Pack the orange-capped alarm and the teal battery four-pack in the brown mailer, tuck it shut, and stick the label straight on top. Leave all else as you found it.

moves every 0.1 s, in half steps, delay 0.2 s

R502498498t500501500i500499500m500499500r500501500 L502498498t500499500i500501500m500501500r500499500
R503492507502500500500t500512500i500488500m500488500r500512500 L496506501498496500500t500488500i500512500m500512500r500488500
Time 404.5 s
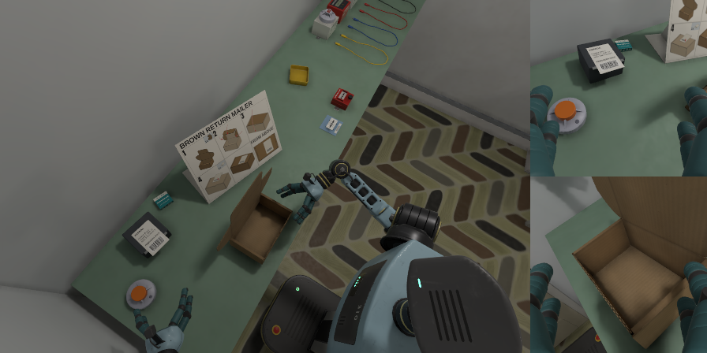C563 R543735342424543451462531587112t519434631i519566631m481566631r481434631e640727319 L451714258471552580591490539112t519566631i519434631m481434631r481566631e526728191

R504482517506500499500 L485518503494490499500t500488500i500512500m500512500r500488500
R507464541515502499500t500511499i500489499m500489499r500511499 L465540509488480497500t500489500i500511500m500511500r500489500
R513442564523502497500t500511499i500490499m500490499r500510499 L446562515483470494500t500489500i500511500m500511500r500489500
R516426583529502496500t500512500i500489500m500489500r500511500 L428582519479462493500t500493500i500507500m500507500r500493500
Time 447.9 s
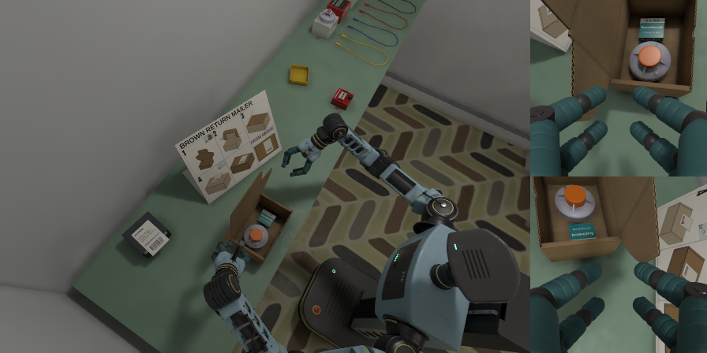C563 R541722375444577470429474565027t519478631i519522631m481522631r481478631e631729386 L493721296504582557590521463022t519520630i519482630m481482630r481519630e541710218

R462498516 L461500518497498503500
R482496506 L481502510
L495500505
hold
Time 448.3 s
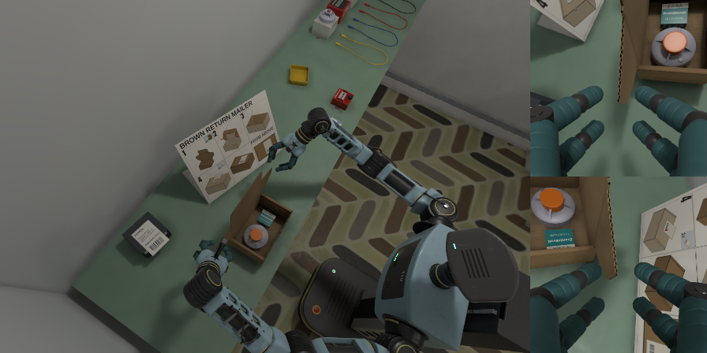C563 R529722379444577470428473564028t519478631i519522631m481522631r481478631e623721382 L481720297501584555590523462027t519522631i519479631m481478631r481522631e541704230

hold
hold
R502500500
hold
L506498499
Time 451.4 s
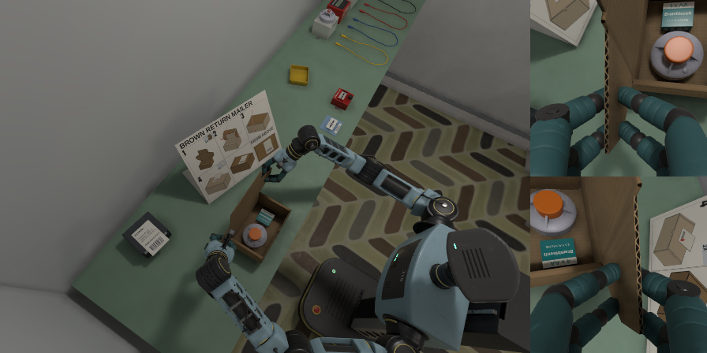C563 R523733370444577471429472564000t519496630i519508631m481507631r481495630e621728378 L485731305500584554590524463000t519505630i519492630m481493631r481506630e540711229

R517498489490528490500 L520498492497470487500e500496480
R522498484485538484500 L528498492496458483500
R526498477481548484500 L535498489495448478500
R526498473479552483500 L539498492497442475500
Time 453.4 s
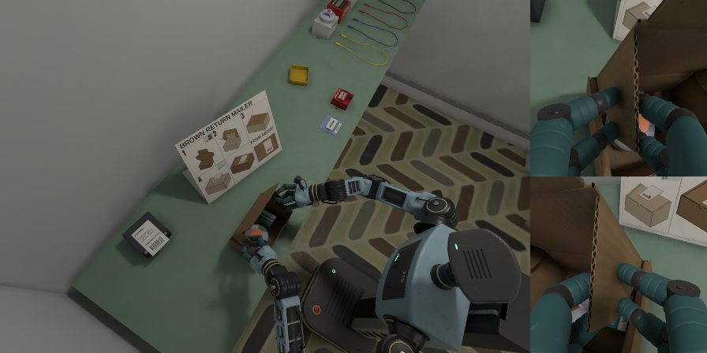C563 R532739349414551505521524595000t519493631i519505629m481505629r481493631e634754374 L509737307455560566568475569000t519507631i519495629m481495629r481507631e548720199

R510514500512488513500 L510512492505512515500t500492496i500509495m500510495r500488494
L505506497t500501500i500499500m500499500r500501500
R502504498 Lt500503500i500497500m500497500r500503500
Lt500505500i500496500m500495500r500504499
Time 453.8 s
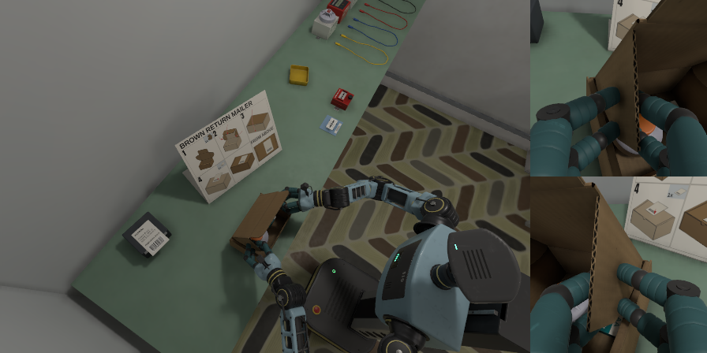C563 R535742349408539505512517598000t519493631i519505629m481505629r481493631e644760375 L511740305451548573576482563000t519508631i519494629m481495629r481509631e553723191

L502500500500500500500t500511500i500488502m500488501r500510499
Lt500509500i500486502m500486501r500509499
Rt500529479i500467476m500468477r500538468 Lt500505500i500487502m500487501r500506500
Li500496501m500495501r500502500
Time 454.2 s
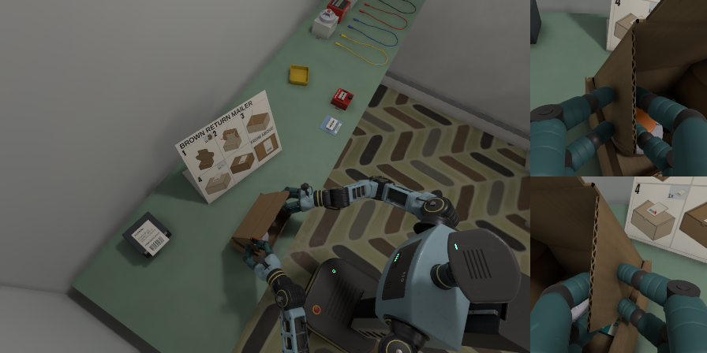C563 R535742349408538504511516598000t519493631i519505629m481505629r481493631e645760375 L511740305452548573576482562014t519516631i519486630m481486630r481516631e553722190

Li500501500m500500501
Lm500503500
Rt500530479i500468477 Li500502500
hold
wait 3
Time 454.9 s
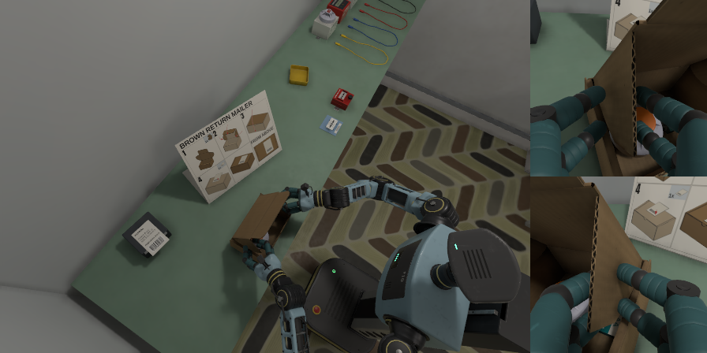C563 R535742349408538504511516598000t519493631i519505629m481505629r481493631e645760375 L511740305451548573576482562022t519519631i519481631m481481631r481519631e553723190

L500498500
hold
Rt500530478i500468478m500468478r500538467
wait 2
L512498492
L526498485
L547492473498502502500
L565482465496504501500t500495500i500505500m500504500r500496500
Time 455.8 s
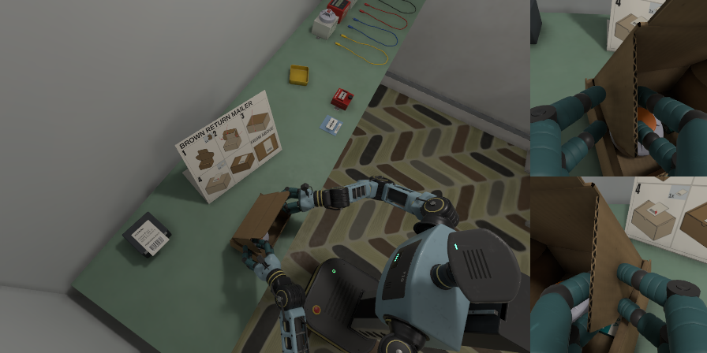C563 R535742349408538504511516598000t519493631i519505629m481505629r481493631e645760375 L511740305451548573576482562022t519519631i519481631m481481631r481519631e553722190

Rt500531477i500469479m500469479 L572456469487512501500
L570430479477520501500t500495500i500505500m500504500r500496500
L562400497467530503500t500495500i500505500m500504500r500496500e476462523
L554380514461536502500m500504500r500496500
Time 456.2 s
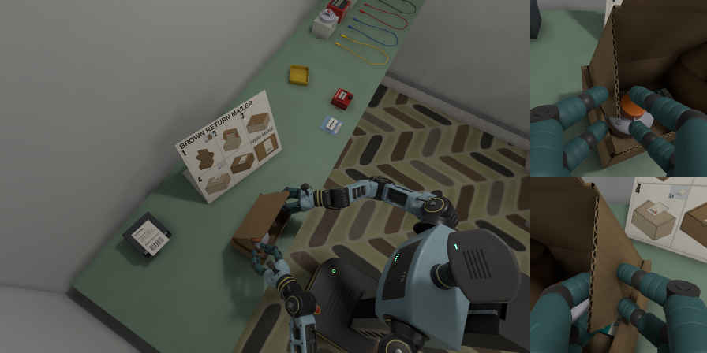C563 R535742349408538504511516598000t519493631i519505629m481505629r481493631e645760375 L519738300452549573577484561016t519516631i519484631m481483631r481517631e557720184

L546368533459536499500t500498499i500503499m500503499r500497499
L537364547460532495500t500493497i500511496m500510496r500490496
L527366565463526492500t500498499i500503499m500502499r500498499
L517372580467522491500t500495499i500507498m500506498r500494498
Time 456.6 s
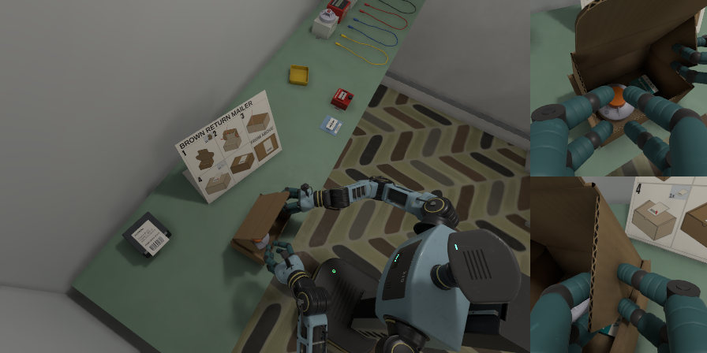C563 R535742349408538504511516598000t519493631i519505629m481505629r481493631e644760375 L528721300464562569587496550006t519511631i519489631m481488631r481513631e552714191

L507390590471516492500t500503502i500496502m500497503r500503503
L495414595479512493500m500497502r500503502e493420644
Rt500531476i500469480m500469480r500538466 L481448596487506495500r500503502
L469480594494502499500
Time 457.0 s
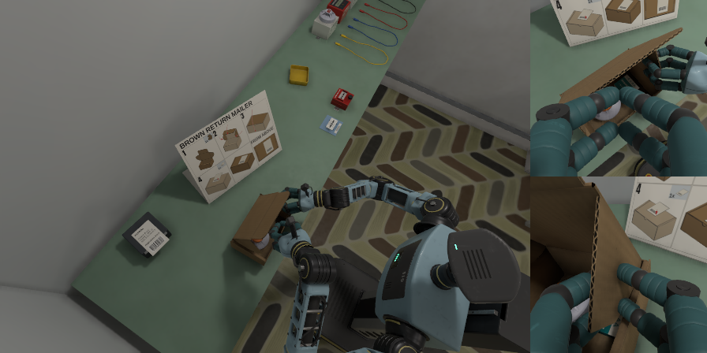C563 R535742349408538504511516598000t519493631i519505629m481505629r481493631e644760375 L531701312476577560593499538000t519508630i519493630m481492629r481508629e542702216

L466510581
L472530561i500499500
L489544532507500504500
L510550508511500506500
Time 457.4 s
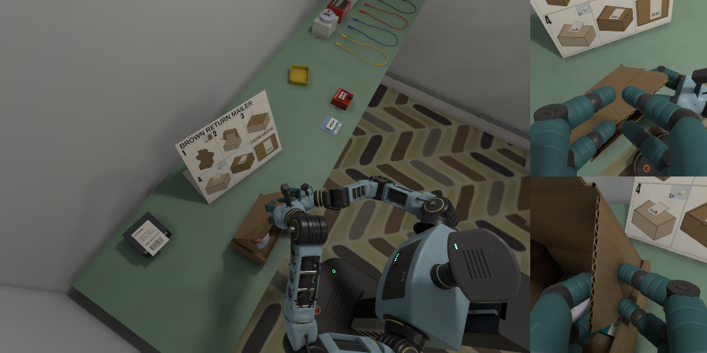C563 R535742349408538504511516598000t519493631i519506629m481506629r481493631e644760375 L527695327480581555594499535005t519510631i519490631m481489631r481511631e543694235

L530550486516502510500
L544552475519506514500
Ri500470481 L549558472520514521500
L547566473517520526500
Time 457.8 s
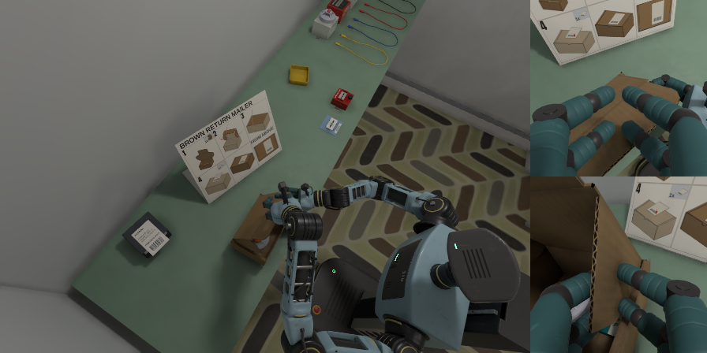C563 R535742349408539504511516598000t519493631i519505629m481506629r481493631e645760375 L527702330478578558594501535005t519510631i519489631m481489631r481510631e542699233

L537570480514526532500e502548427
L528570486511526533500r500502501
Rt500532475m500469480 L516560493508524528500r500503501
L509546498505518522500r500504501
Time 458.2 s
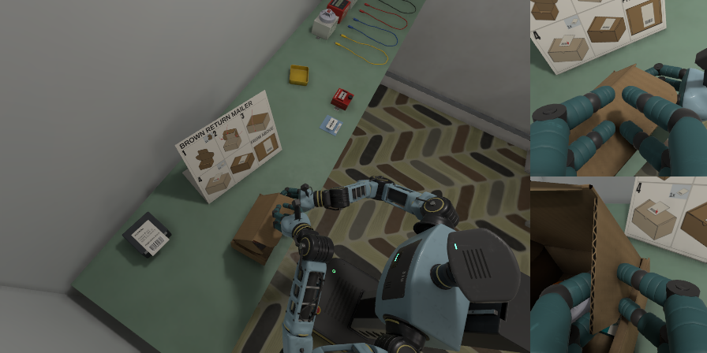C563 R535743349408538504511516598000t518493631i519505629m481506630r481494631e645760375 L534712327473568568596510527006t519510631i519489631m481489631r481509630e541708221

L504528499r500505502
Rt500526482i500477487m500476486r500532476 Lr500505502
Rt500509496i500492497m500491497r500512494 L502502500498500500500r500501500
Rt500499500i500501500m500501500r500499500 L502494500499498496500m500501500r500499500
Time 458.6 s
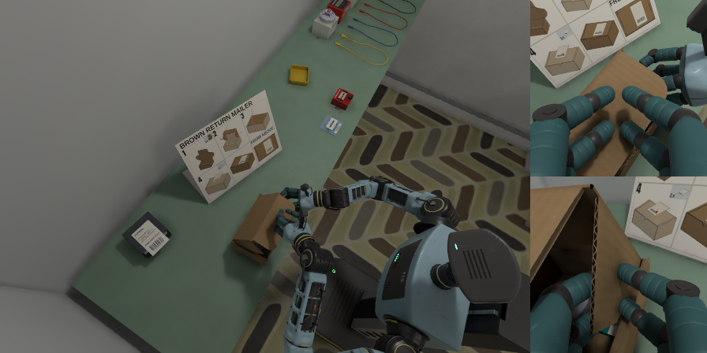C563 R534743349408538504511515598000t518493631i519505629m481506630r481494631e645760375 L536719326472561574596523517006t519510631i519489631m481488631r481511631e542713214

R502498500t500497500i500503500m500503500r500497500 L502488498497496493500
Rt500496499i500505500m500505500r500496499 L502486498500496492500r500499500
Rt500490499i500513501m500512500r500489499 L500490498499496494500
Rt500490500m500513501
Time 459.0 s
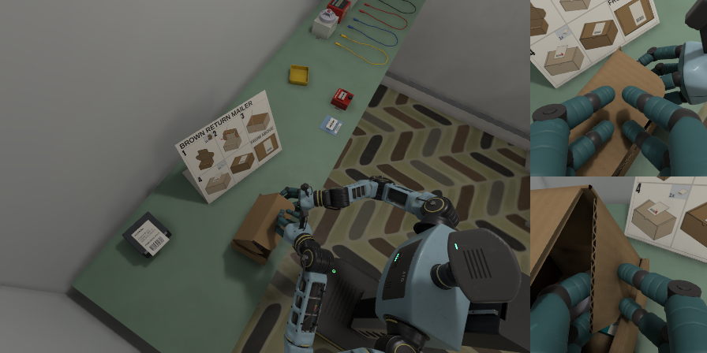C563 R535742349408538504511516598001t518490631i519507629m481508630r481491632e645760375 L536719326472562574596522517006t519510631i519489631m481488631r481512631e542712215

Rt500494500i500507501m500507501r500493500
Rt500499500 Lr500499499
Rt500501500
hold
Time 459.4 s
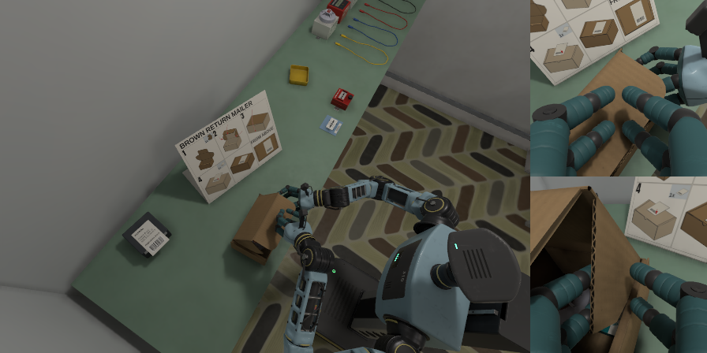C563 R535742349408538504511516598022t518480631i519518630m481519631r481481631e645760375 L536718326473563573596519519006t519510631i519489631m481489631r481511631e542712215

hold
R516498493500496498500
R532498485501490494500
R559496472503482488500 Lr500499500
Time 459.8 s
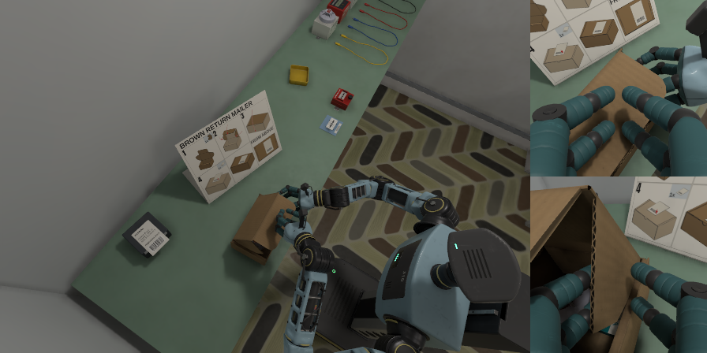C563 R535742349408538504511517598021t518481631i519519631m481519631r481481631e645760375 L536718326473563573596519519006t519510631i519489631m481489631r481511631e542712215

R583494465501474484500t500504500i500496500m500495500r500505500
R596492474503468478500
R595492494503462476500t500504500i500496500m500495500r500505500e557464549 L502500500
R571490532502460472500t500504500i500496500m500495500r500505500e548454550
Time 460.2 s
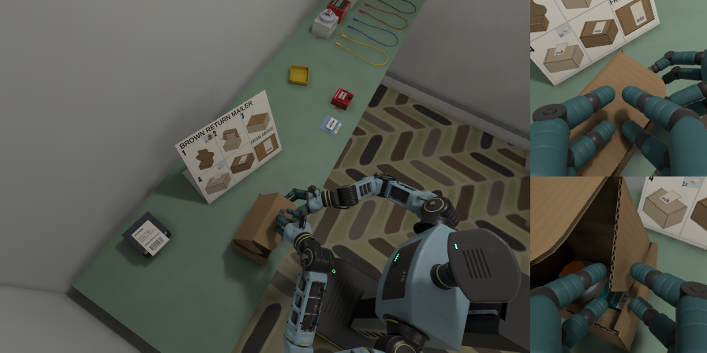C563 R544742345410544495502515599018t518483631i519517631m481517631r481483631e649759378 L536718326473563573596519519006t519510631i519489631m481489631r481511631e542712215

R539486566500462471500t500504500i500496500r500504500
R485480587495472474500t500503499i500496499m500495498r500505498
R437478593491484477500t500509497i500486495m500486494r500514494 Lr500500501
R395478587488498481500t500502499i500497499m500496499r500504499
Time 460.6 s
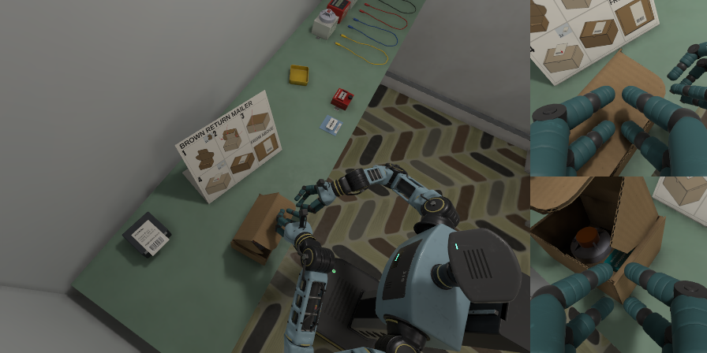C563 R555741350421557478484515597008t518488631i519512631m481512631r481488631e657752386 L537718326473563573596519519006t519510631i519489631m481489631r481510631e542712215

R372478580486506481500t500505498i500492497m500492497r500508497
R361480574486510481500t500497502i500505502m500504502r500496502
R357480565484512480500 Lr500501500
R360486543480516477500i500505502m500504502r500496502
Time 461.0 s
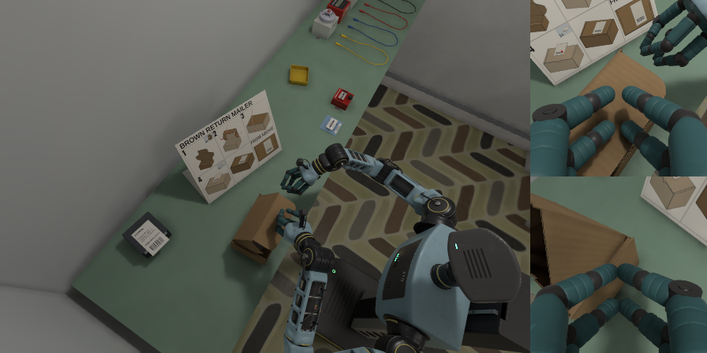C563 R539738364429564471483525595000t518492629i519506629m481506629r481494629e645745387 L536718326473563573596519519006t519510631i519489631m481489631r481510631e542712215

R366492514479520475500
R388502471479520475500i500501501
R412506436480518477500
R444512410487514483500
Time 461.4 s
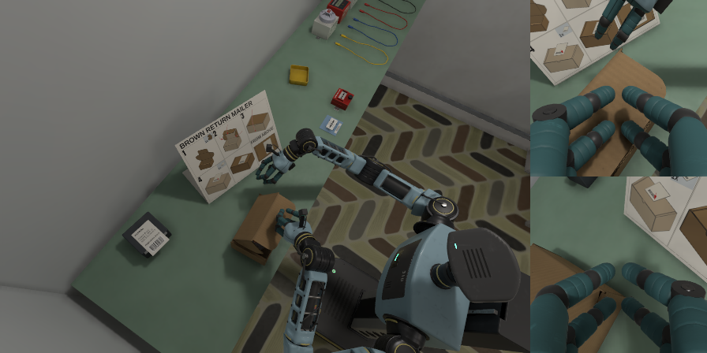C563 R516736371436570467494538592005t518489631i519511631m481510631r481490631e623731379 L536718326473563573596520519006t519510631i519489631m481489631r481510631e542712215

R470516401492512488500e466500450
R497520413495508493500e488530473
R512524435e500542490
R519522461e510538502
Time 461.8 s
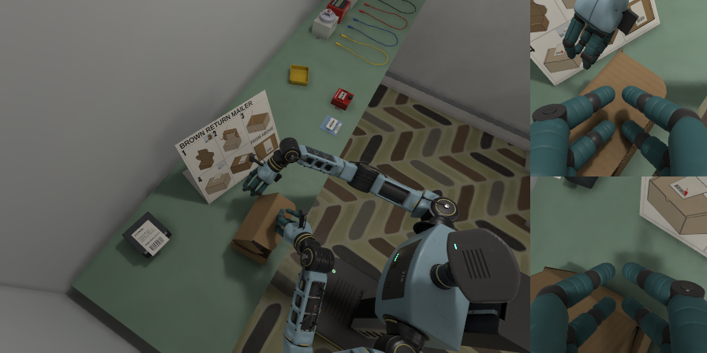C563 R506739357441573466505545589005t518489631i519511631m481511631r481489631e611722367 L536718326473563573596519519006t519510631i519489631m481489631r481511631e542712215

R519518480 L502500500500500502500
R512510490 L504506501499500504500r500501501
R507504495 L503514503500502508500
L503528503501506513500
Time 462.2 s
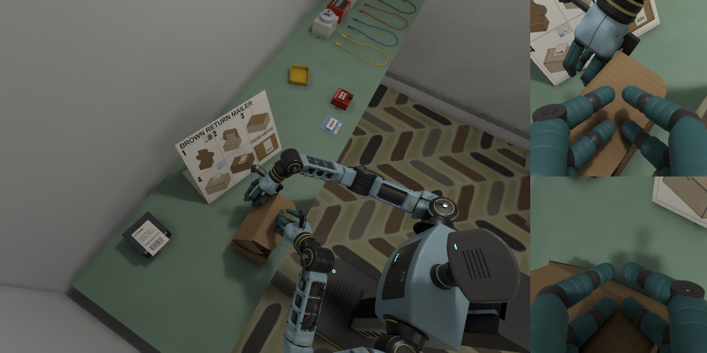C563 R508742350441573466507546589005t518489631i519511631m481511631r481489631e612729367 L536718326473563573596520519006t519510631i519489631m481489631r481511631e542712215

R504500499502498500500 L503538505502508519500
R507494497503496503500 L501544504504510521500
R511490496505492505500 L501546506504512521500r500500499
R516484491510486510500 L501546504502514521500
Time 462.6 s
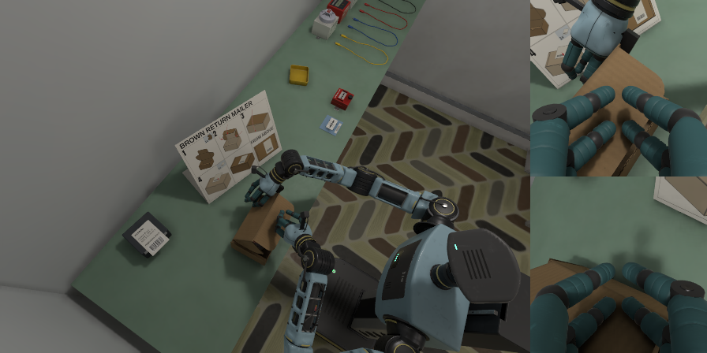C563 R509742350441574466506546589005t518489631i519511631m481511631r481489631e612730367 L537722326470560574595527516006t519510631i519489631m481490630r481511632e542713214

R519480488515478514500 L503548503502512521500m500498501
R524480483520470519500 L506550499500512518500
R529480482525464524500 L511554498500510516500e506520481
R536482477527462526500r500499500 L511552496499508512500m500497502
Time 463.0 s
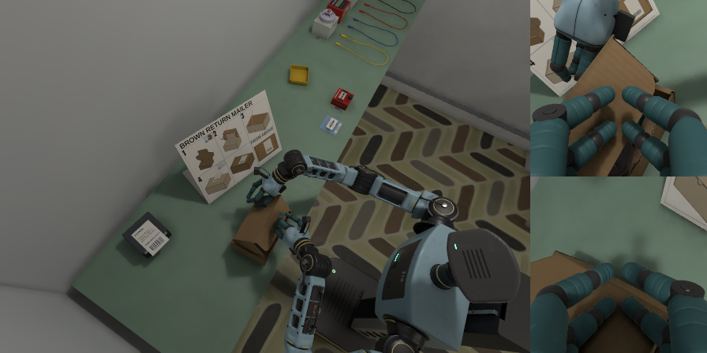C563 R511740348440572466496540591005t518489631i519511631m481511631r481490631e614731369 L537729326469556577592538510006t519510631i519489631m481491630r481511631e543717211

R542480475529462527500 L511550496500506508500
R550478470529464527500 L513544495m500496502
R556478467527466524500 L513538495500502502500m500495502
R559478466524468522500r500497501 L513534495498500502500
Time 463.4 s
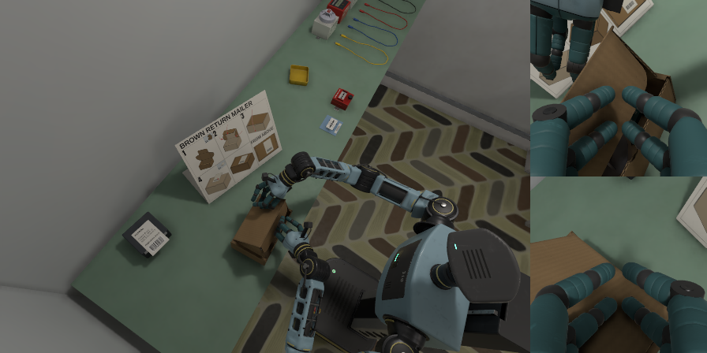C563 R516737345437569464472523593005t518489631i519511631m481511631r481491631e618733372 L538738326468553578590544506006t519510631i519489631m481491630r481511631e544721209

R558482468523472517500r500496501 L513530495m500495502
R547488473518478512500 L511522496496500499500m500494502
R535492481512486509500r500496501 L509516496
Rr500496501
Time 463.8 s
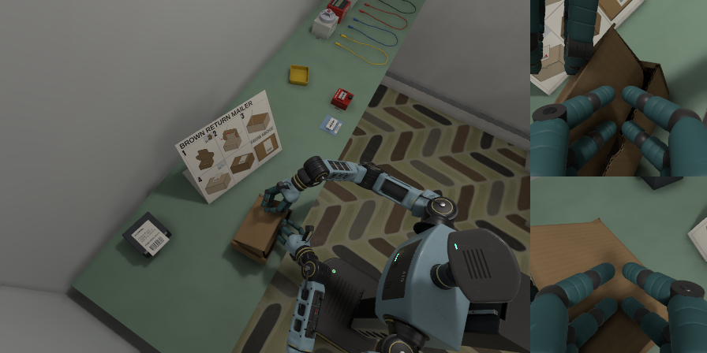C563 R525733339435566463455505589005t518489631i519511631m481511631r481490630e623736377 L540743325468554578589545506006t519510631i519489631m481490631r481511631e544723207

R510498494502496502500
Lm500495502
Rr500496502
Lm500494501
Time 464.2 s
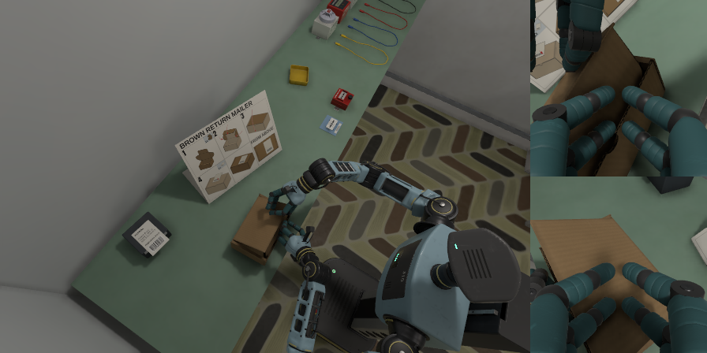C563 R528732337434566463451500587005t518489631i519511631m481511631r481489631e625737379 L541745324469555577590544505006t519510631i519489631m481490631r481511631e545724207

hold
L503498497
R502502498 L508494492
R505504497500502500500 L515488479t500512500i500488500m500482501r500512500
R507508495 L521478462m500480501
R512518492500506500500 L515466440m500482500
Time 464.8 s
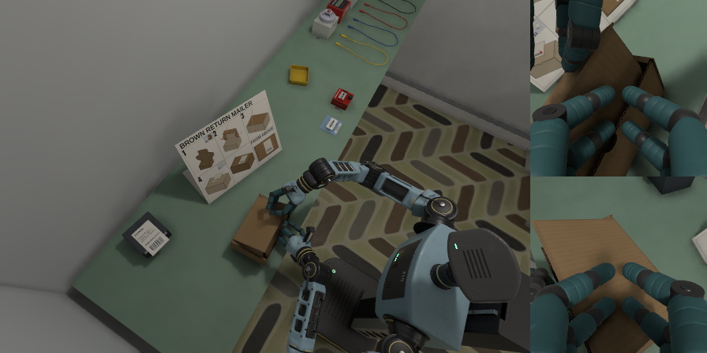C563 R528732337434566462450500587005t518489631i519511631m481511631r481489631e625737379 L541745324469555577590544505006t519510631i519489631m481489631r481511631e545724207

R517530489500508500500 L502454418499500504500i500496500m500491499r500504500
R521540488500512500500e520532500 L475448407494500509500m500503499
R521548488500514500500e523536499 L445450404487502520500m500507500
R518550492500514500500r500496501e521534496 L418458408481504531500m500507500
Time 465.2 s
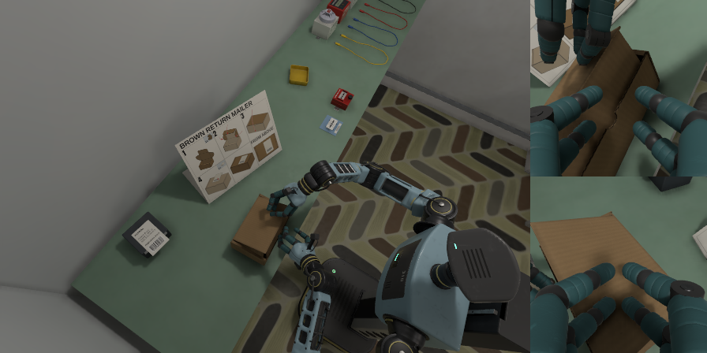C563 R529735337433566464453500588005t518489631i519511631m481511631r481489631e627739379 L543741316468555577589545505028t519522631i519478631m481469631r481522631e548721199

R513546495500512500500 L398466416475504540500
R509536496500508500500 L382474423472504545500
R505526497500506500500 L377478428469504546500
R502516498 L371482435472504545500m500501500
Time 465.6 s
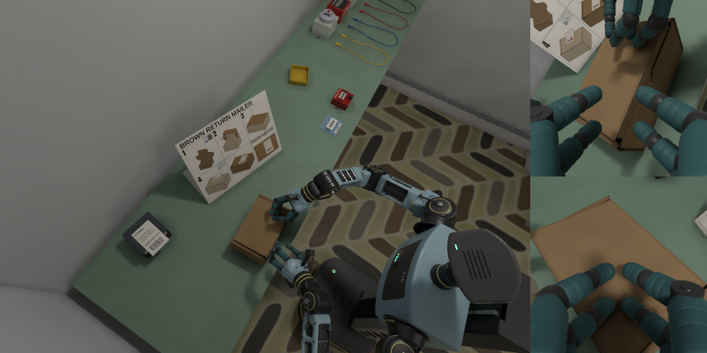C563 R532742335431565469459500591005t518489631i519511631m481511631r481489631e631744379 L532734300461556573582557499029t519522631i519478631m481476631r481522631e556715185

R502508500r500498500 L367484442475502538500
R502500500r500502499 L365486454481500531500
R502492502 L359490463485500523500
R498476510500498498500 L357492471490500518500
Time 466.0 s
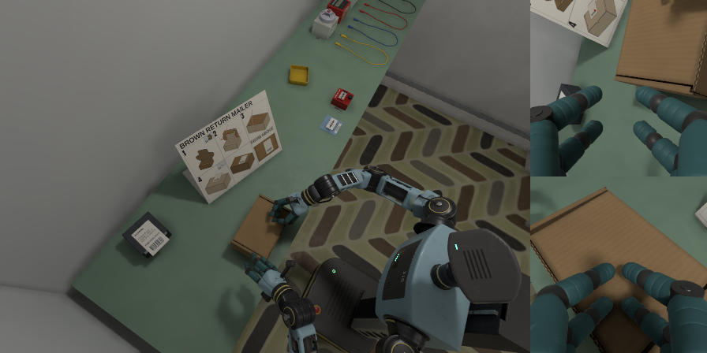C563 R532745335430565471462500592005t518489631i519511631m481511631r481486632e632746379 L510730289449556566565575487029t519522631i519478631m481477631r481522631e559714181

R492454525500494498500r500502500 L356494475490500516500e467502538
R486434546501488496500 L356492476493500515500e463500545
R478418571503482495500 L356492476493500515500
R472412588503478495500 L358492477493500515500
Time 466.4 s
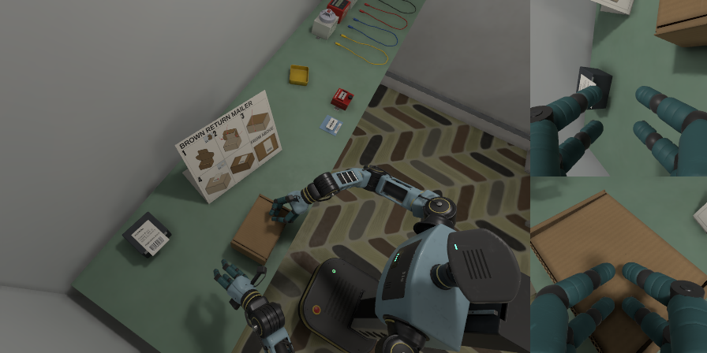C563 R532743336431566471461500592005t518489631i519511631m481511631r481488631e631744379 L486729284444555562557580480029t519522631i519478631m481477631r481522631e556715185

R469410596504476493500 L364494478493500515500
R472420588503478495500 L383494481493498513500
R481436569503482497500 L411494485495498511500
R490458545502488498500 L445494490
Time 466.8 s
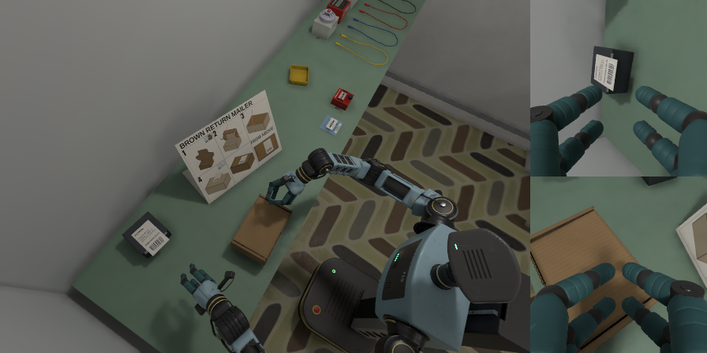C563 R527730349437569464451500587005t518489631i519511631m481511631r481489631e625733380 L463729280441553560550583476029t519522631i519478631m481477631r481522631e549715195

R497476522 L472496496
hold
L500498502
hold
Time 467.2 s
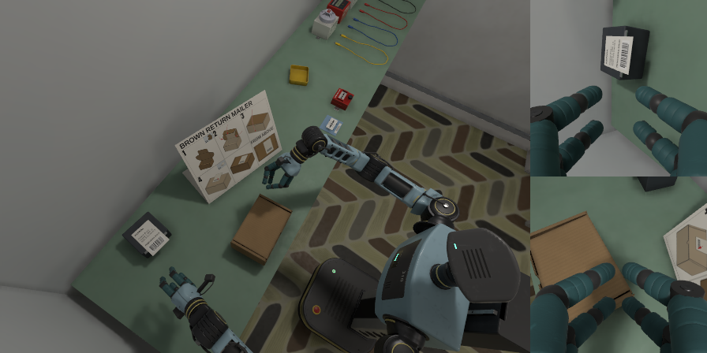C563 R524721358442571460443500582005t518489631i519511631m481511631r481489631e621724379 L450728278438552559547585474029t519522631i519478631m481477631r481522631e546715202

hold
hold
R503500503
R505500505 L504496501
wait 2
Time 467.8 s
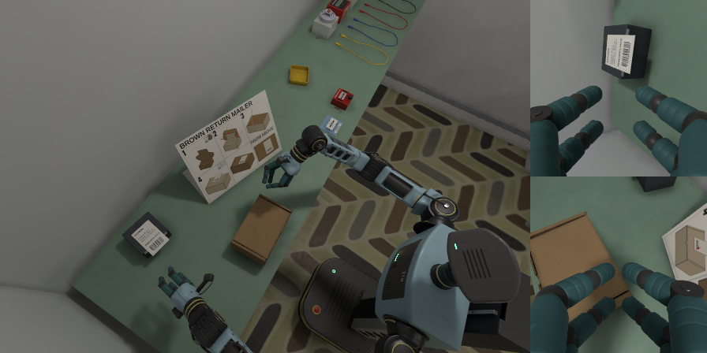C563 R524721358442571460443500582005t518489631i519511631m481511631r481489631e621723379 L450728278438552559547585475029t519522631i519478631m481477631r481522631e546716202

hold
L504498501
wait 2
L504498501 B502504496
B507514483
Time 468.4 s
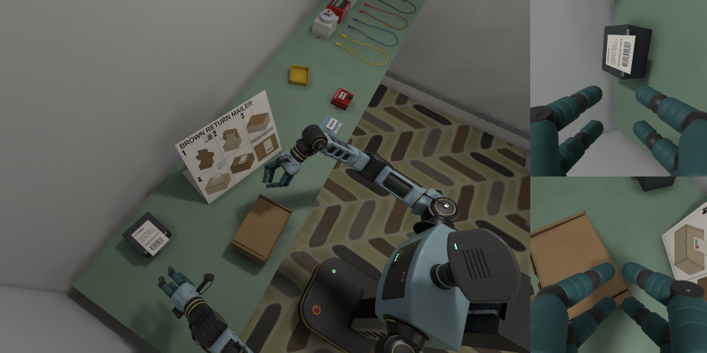C563 R524721359442571460444500583005t518489631i519511631m481511631r481489631e621723380 L450728278438552559547585475029t519522631i519478631m481477631r481522631e546715202

B515528465
B522539452
B524543450
B521538456
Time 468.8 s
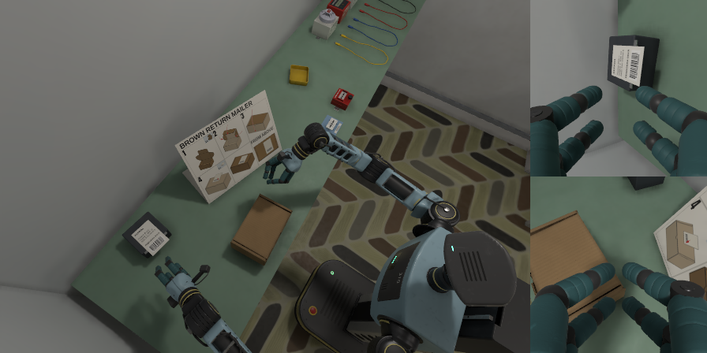C563 R524721363439570464449500586005t518489631i519511631m481511631r481489631e621723378 L445727287441552563544585472029t519522631i519478631m481477631r481522631e537716204

B514526469
hold
hold
hold
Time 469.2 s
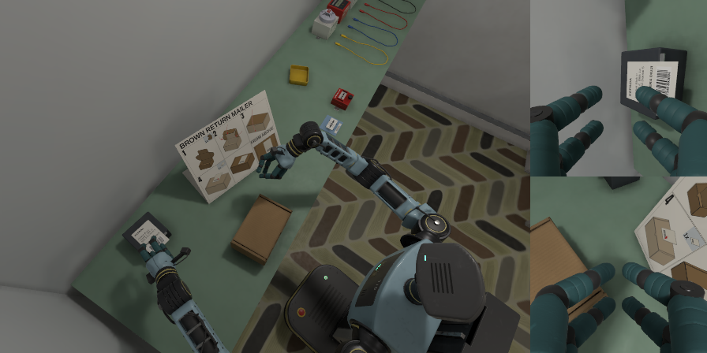C563 R519722368436571471459500591005t518489631i519511631m481511631r481489631e620723373 L432729302449552569542585467029t519522631i519478631m481477631r481522631e515715211

hold
hold
hold
hold
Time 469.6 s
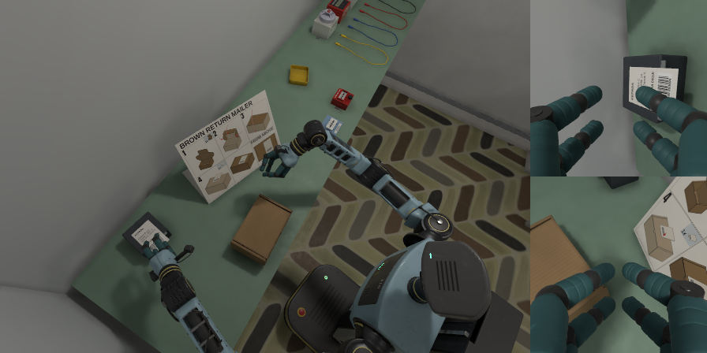C563 R521721369436571471459500591005t518489631i519511631m481511631r481489631e620723373 L434728302449552569541585467029t519522631i519478631m481477631r481522631e514715211

hold
hold
hold
hold
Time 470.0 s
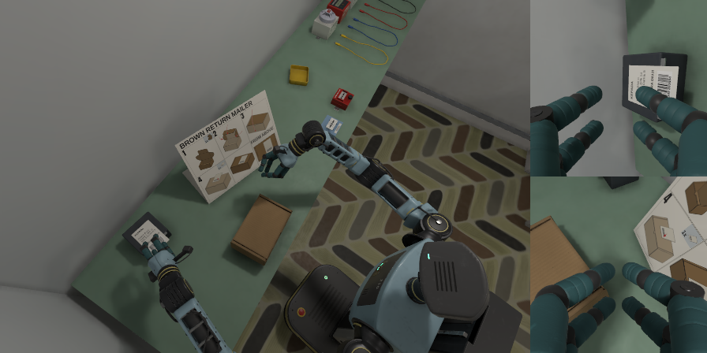C563 R521721369436571471459500591005t518489631i519511631m481511631r481489631e620723373 L433728302449552569541585467029t519522631i519478631m481477631r481522631e514715211

hold
hold
L509514496502500502500
L512534490503500505500
L519566480505500507500
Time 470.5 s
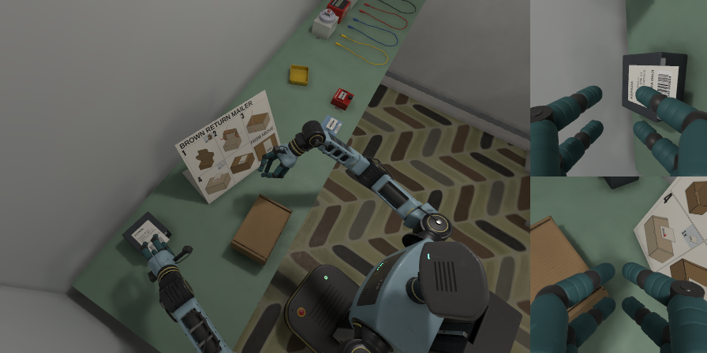C563 R521721369436571471459500591005t518489631i519511631m481511631r481489631e620723372 L433728302449552569541585467029t519522631i519478631m481477631r481522631e514716211

L522586474508500510500
L524586475508500510500
L521570480507502508500
L515542489503502505500
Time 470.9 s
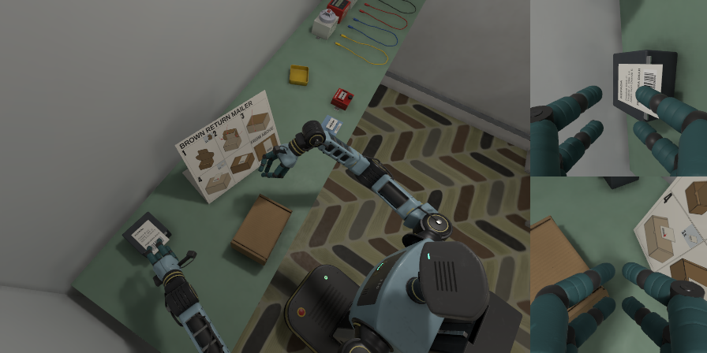C563 R521721369436571471459500591005t518489631i519511631m481511631r481489631e620723372 L435736300447548570539587469029t519522631i519478631m481477631r481522631e516719205

hold
hold
hold
hold
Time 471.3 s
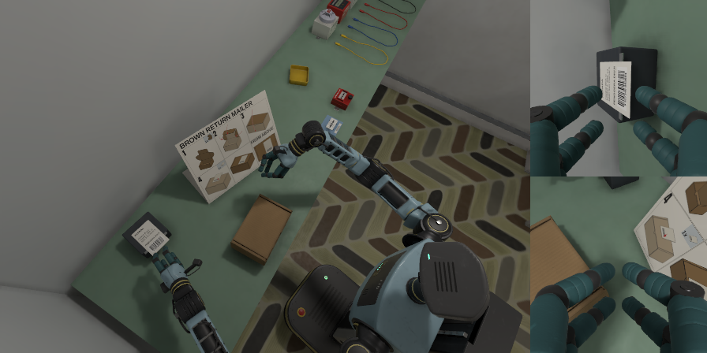C563 R521721369436571471459500591005t518489631i519511631m481511631r481489631e620723372 L437746297446544571535589471029t519522631i519478631m481477631r481522631e518722200

L499510504503500503500
L494522511505498507500
L485536523508498510500
L478542534508498512500t500495500i500504500m500505500r500496500
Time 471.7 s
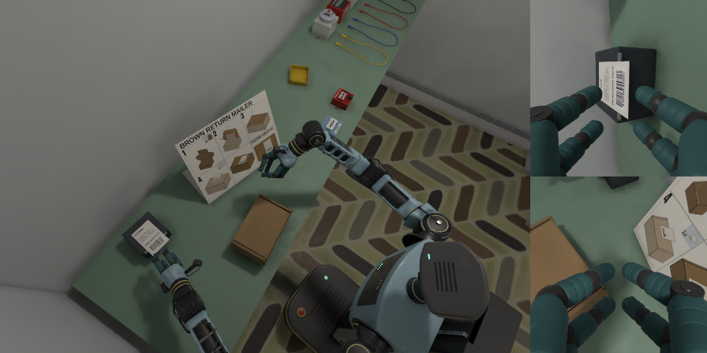C563 R521721369436571471459500591005t518489631i519511631m481511631r481489631e620723372 L437747297445544572535590472029t519522631i519478631m481477631r481522631e518722200

L473536541506500510500t500493498i500510497m500510497r500491498
L472524543505500507500t500497500i500504500m500504500r500496500
L476512536t500493498i500511497m500510497r500490497
L484504525t500501501i500498501m500498501r500501501
